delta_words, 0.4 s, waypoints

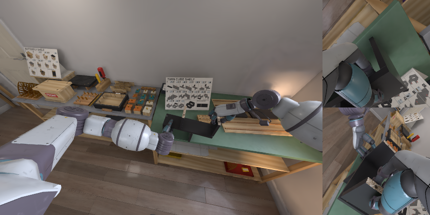R 334 514 401, 3 98 19, -96 -2 28, 8, tips 21 41 153, 33 69 154, 5 70 154. L 72 631 473, 35 -1 94, -1 -100 0, 9, tips 21 -39 153, 27 -68 154, 6 -69 153. Base. Camera 756, 0 71 71, 100 0 0

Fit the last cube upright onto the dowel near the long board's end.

R right 1 down 13 tipaway 0 close 8t506540481i495476488m502485493 L down 5 tipaway 0 close 9t505458481i503518492m501513493 B500500500
